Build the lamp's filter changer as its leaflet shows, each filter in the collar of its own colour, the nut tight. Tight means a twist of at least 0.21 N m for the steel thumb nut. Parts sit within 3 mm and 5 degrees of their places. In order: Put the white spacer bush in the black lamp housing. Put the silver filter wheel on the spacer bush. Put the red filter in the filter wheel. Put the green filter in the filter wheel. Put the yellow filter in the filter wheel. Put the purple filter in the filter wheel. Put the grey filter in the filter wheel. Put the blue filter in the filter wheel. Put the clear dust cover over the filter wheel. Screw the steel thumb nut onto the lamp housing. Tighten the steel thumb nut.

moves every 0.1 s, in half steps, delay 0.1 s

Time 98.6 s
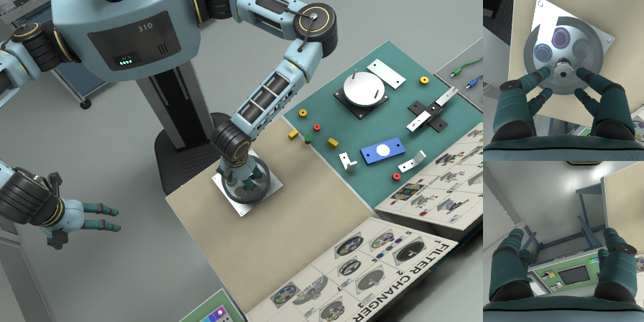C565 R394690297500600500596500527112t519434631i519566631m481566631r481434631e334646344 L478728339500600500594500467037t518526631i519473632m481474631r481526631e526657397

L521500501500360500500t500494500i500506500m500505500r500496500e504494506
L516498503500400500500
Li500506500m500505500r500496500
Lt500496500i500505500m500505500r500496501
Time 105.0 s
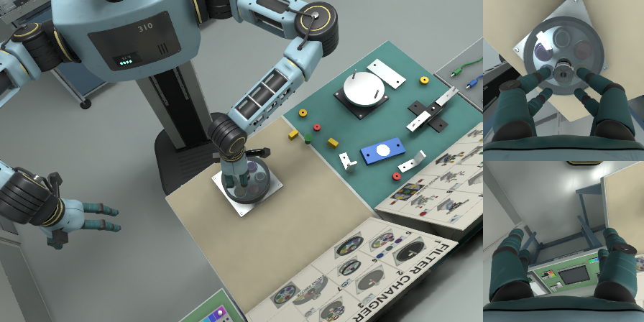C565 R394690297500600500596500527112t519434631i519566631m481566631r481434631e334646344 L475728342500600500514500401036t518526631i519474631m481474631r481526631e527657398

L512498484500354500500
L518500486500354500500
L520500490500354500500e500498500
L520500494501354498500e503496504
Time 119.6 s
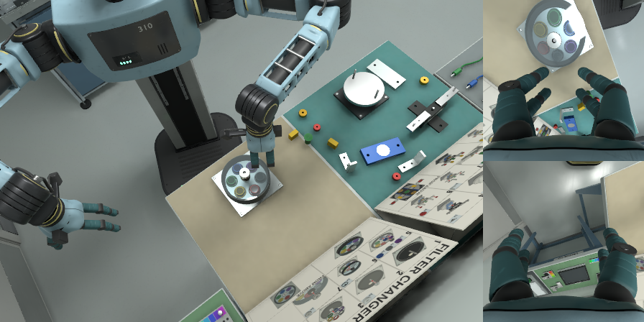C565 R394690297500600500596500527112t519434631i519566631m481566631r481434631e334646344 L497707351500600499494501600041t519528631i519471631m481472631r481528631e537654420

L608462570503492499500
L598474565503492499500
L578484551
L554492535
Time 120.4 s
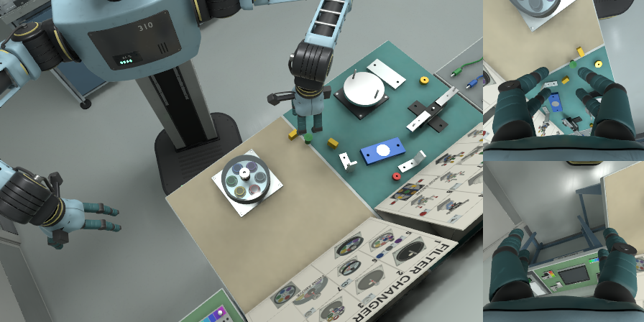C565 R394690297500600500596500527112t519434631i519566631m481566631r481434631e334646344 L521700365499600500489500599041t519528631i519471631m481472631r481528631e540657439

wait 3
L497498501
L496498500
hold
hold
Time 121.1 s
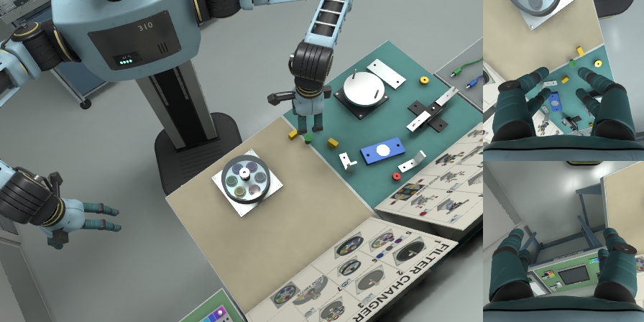C565 R394690297500600500596500527112t519434631i519566631m481566631r481434631e334646344 L521700365500600500488500599041t519528631i519471631m481472631r481528631e540657438

hold
hold
hold
hold
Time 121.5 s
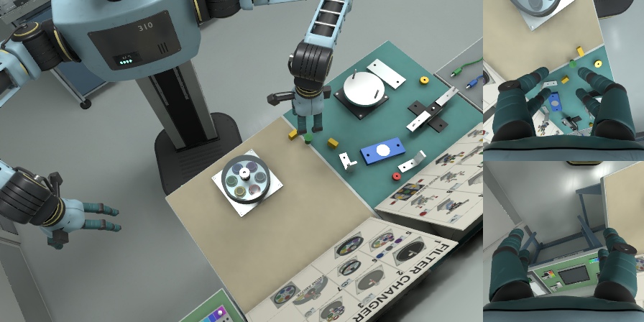C565 R394690297500600500596500527112t519434631i519566631m481566631r481434631e334646344 L520700365500600500488500599041t519528631i519471631m481472631r481528631e540657438

hold
hold
hold
hold
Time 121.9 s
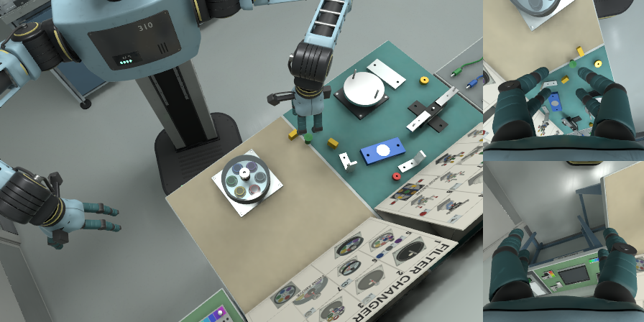C565 R394690297500600500596500527112t519434631i519566631m481566631r481434631e334646344 L520700365500600500488500599041t519528631i519471631m481472631r481528631e540657438

done
